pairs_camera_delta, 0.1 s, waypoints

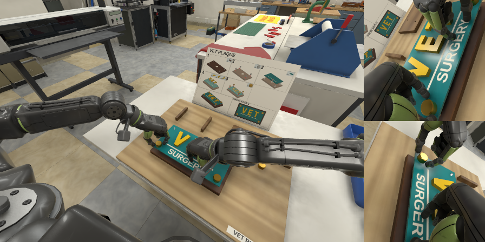R 48 147 505, 0 71 70, -61 -56 56, 19, tips 15 23 125, 15 70 125, 6 44 74, -10 40 66, -21 39 60. L -88 83 566, 0 71 70, -96 20 -21, 15, tips 14 -25 124, 18 -67 125, 7 -43 72, -10 -41 64, -22 -40 58. Base. Camera 529, 0 -72 -70

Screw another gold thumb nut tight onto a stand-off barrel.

R: position x=+2 y=+12 z=+8 rotation rx=+0.1 ry=-0.1 rz=+0.2 thumb thumb_x=+3 thumb_y=+2 thumb_z=+0 index index_x=+0 index_y=+2 index_z=+1 middle middle_x=+0 middle_y=+0 middle_z=+0 ring ring_x=+0 ring_y=+0 ring_z=+0 little little_x=+0 little_y=+0 little_z=-1 | L: position x=-2 y=-1 z=+1 rotation rx=+0.1 ry=-0.3 rz=-0.1 grip=-7 thumb thumb_x=+1 thumb_y=-5 thumb_z=+0 index index_x=-3 index_y=+3 index_z=+0 middle middle_x=-1 middle_y=+0 middle_z=+2 ring ring_x=+0 ring_y=+2 ring_z=+2 little little_x=+0 little_y=+1 little_z=+2 | base forward=+0 left=+0 turn_left=+0.1
